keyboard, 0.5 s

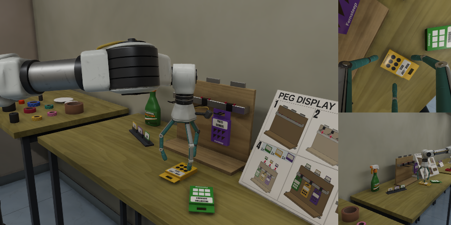R 52 434 929, 0 100 1, -69 1 -73, 108, tips 0 -60 199, 52 30 199, -52 30 199. Base. Camera 485, 0 27 96, 100 -1 0

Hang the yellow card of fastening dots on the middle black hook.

> f11
